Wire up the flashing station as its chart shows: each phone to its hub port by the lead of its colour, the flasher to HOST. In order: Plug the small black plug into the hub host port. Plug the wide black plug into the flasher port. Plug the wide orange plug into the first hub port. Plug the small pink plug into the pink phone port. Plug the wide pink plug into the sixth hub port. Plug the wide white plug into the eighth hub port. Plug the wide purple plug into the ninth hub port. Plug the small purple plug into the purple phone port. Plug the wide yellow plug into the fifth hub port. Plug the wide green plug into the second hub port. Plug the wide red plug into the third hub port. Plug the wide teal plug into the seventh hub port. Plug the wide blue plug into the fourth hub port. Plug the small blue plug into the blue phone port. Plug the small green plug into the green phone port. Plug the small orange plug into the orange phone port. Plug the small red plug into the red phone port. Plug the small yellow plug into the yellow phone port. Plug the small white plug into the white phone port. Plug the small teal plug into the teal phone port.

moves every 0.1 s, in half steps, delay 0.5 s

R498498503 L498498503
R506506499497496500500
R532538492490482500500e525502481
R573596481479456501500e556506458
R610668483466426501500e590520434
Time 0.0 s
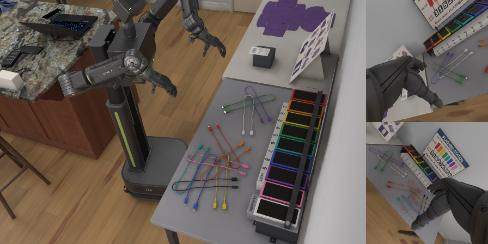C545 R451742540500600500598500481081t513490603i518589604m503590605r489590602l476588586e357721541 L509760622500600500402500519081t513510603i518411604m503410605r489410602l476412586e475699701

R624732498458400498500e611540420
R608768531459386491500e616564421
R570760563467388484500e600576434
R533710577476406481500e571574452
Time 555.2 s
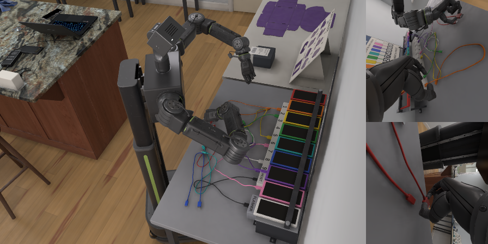C545 R501832581504583556400500508005t515526591i515550592m505538552r491535547l482535543e520782485 L554804620534594495514500599015t514480591i514441592m506463562r492466556l483467550e489754692

R577466489504560498500m500499501e484470459
R602470486505576497500e479474458
R620476483507588495500t501514493i503486492e480478464
R630486483507592495500t501517491i504484490e484490475
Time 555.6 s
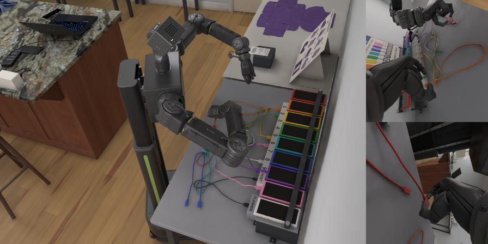C545 R508826580515582555404500527006t515526591i515550592m505539551r491536546l482535542e518779479 L554804620534594495514500599015t514480591i514441592m506463562r492466556l483467550e489754692

R636494482508594493500t501519489i504482487r500500501
R638502484506596492500t502521487i505480485
R635510484505596491500t502524485i505478483
R621520486503590492500t503526483i506476481
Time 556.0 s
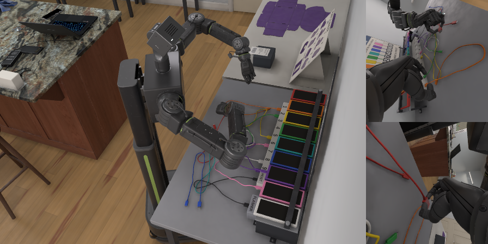C545 R524821578537581547421500561006t515526590i515550592m505538552r491536546l481535542e516774473 L554804620534594495514500599015t514480591i514441592m506463562r492466556l483467550e489754692

R600530487503580492500
R571530490501560493500
R546526493501542493500t503525482i506476480
R535526494499532494500
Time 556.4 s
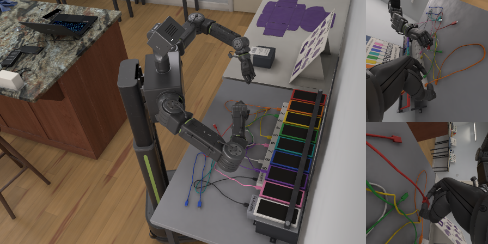C545 R547822575558578523463500593005t515526591i515550592m505538552r492536547l481535543e514778473 L554804620534594495514500599015t514480591i514441592m506463562r492466556l483467550e489754692

R533530493499530494500
R545538492498534496500
R557540486498536496500
R558534482500528497500
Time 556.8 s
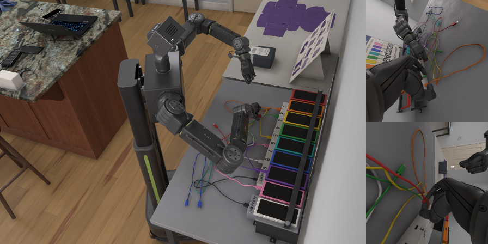C545 R562826573565576500500500600005t515526591i515550592m505538552r492536547l481535543e513788478 L554804620534594495514500599015t514480591i514441592m506463562r492466556l483467550e489754692

R550524481
R532512485
Rt503524483i506477481r500500499
R504500495t502520487i505480486
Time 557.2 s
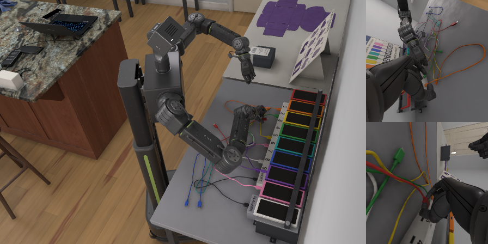C545 R569832571565575488518500598005t515526591i515550592m505538552r492536547l481535543e512794483 L554804620534594495514500599015t514480591i514441592m506463562r492466556l483467550e489754692

Rt501515491i504484490m500501499r500501498l500500499
Rt500512493i503487492r500501499
hold
Rm500500501r500500501l501500501
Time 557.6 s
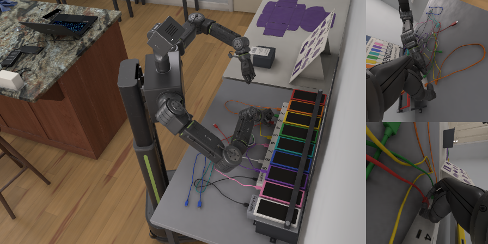C545 R576835568564575483525500597005t515526591i515550592m505538552r492536547l481535543e512796485 L554804620534594495514500599015t514480591i514441592m506463562r492466556l483467550e489754692

hold
hold
R501498498499500502500
R504498498498498503500
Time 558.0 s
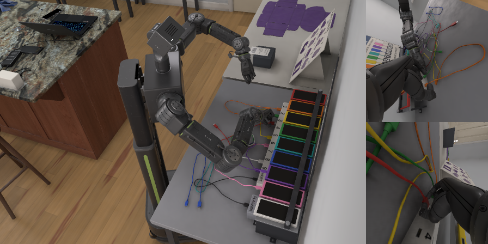C545 R576835568565575483525500597006t515526591i515550592m505539551r492537546l481535542e512796485 L554804620534594495514500599015t514480591i514441592m506463562r492466556l483467550e489754692

R507498498498498503500
hold
R502500497
R501500496
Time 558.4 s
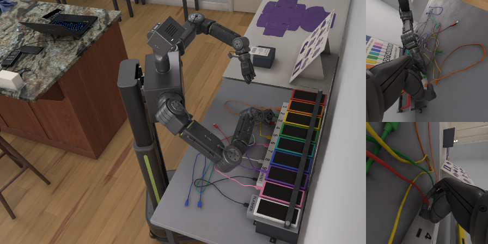C545 R576835568564575483525500597006t515526591i515550592m505538552r492537547l482535543e513796485 L554804620534594495514500599015t514480591i514441592m506463562r492466556l483467550e489754692

R501502493500502503500
R499502492502504504500
R499502492503508510500
R501500493503510512500t501515492i503485490m500499500r500499500
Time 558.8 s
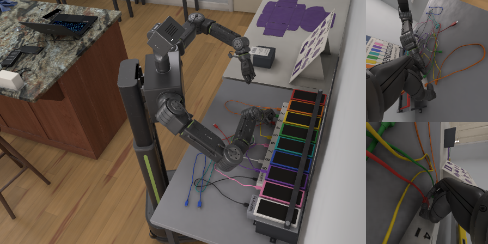C545 R577835568563575483524502597006t515526591i515550592m505539552r492537547l482535543e514794485 L554804620534594495514500599015t514480591i514441592m506463562r492466556l483467550e489754692

R505494497498514519500i503485491
R508490499494516523500t502515492i503485490
R512486501492512519500t503518491i503483488
R512488501497508510500t503520489i504481486
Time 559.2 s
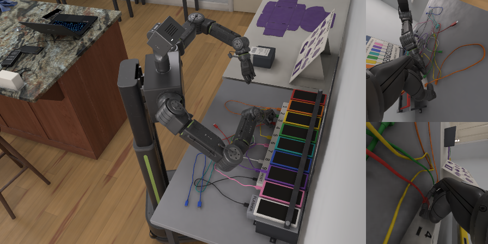C545 R577835567561577482526502597006t514526590i515550592m505539552r492537547l482535543e513794485 L554804620534594495514500599015t514480591i514441592m506463562r492466556l483467550e489754692

R510496497510504500500t503522487i505479484
R508508493522502492500t502525484i505477482
R506510492522500492500t502526483i506477481
R507506491511500496500
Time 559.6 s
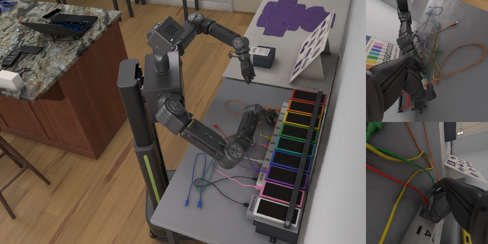C545 R578834567551583477533507594005t515526590i516550592m505538552r492536547l482535543e517792488 L554804620534594495514500599015t514480591i514441592m506463562r492466556l483467550e489754692

R509498495493500502500
R509492495481500508500
R509496495485500506500
R509502492496500502500
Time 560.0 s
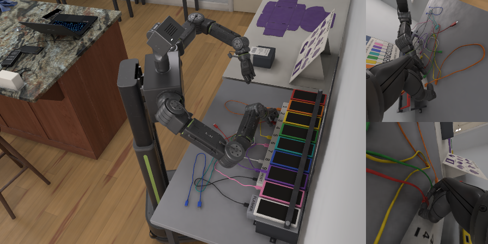C545 R578834568552584482534499594005t516526590i515550592m505538552r492536547l482535543e515794487 L554804620534594495514500599015t514480591i514441592m506463562r492466556l483467550e489754692

R507504491504500498500
hold
hold
R508502493
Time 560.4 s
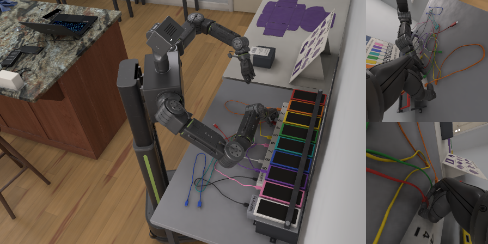C545 R579834568550584478534505594005t517526591i515550592m505538552r492536547l482535543e517792489 L554804620534594495514500599015t514480591i514441592m506463562r492466556l483467550e489754692

hold
hold
R505502494t499514493i503486492
R504502495t499500500i500499500
